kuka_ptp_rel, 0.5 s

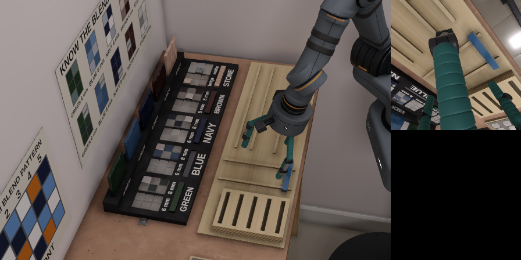R joints 62 -101 17 132 -40 30 167, 418 4 74, 26 -9 -96, -92 28 -27, 128. Torso joints 749. Base. Camera 562 1156 1309, 3 -71 -70, -100 2 -6

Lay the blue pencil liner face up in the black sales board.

PTP_REL {A1 4.26, A2 -7.93, A3 3.95, A4 -3.25, A5 -0.77, A6 0.67, A7 4.13}
